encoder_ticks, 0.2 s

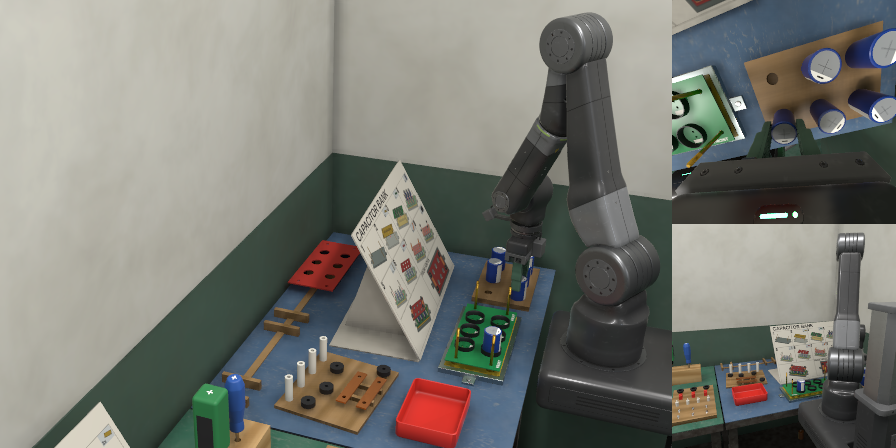R joints 31 29 127 0 25 -21, 256 -192 834, 0 0 -100, -17 -98 0, 33. Torso joints 424. Base. Camera 108 1512 1766, 29 -85 -43, -94 -33 2
2396,2372,3490,2049,2331,1813,33,424,0,0,2048

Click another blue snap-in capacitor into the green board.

2396,2364,3488,2049,2340,1813,24,424,0,0,2048
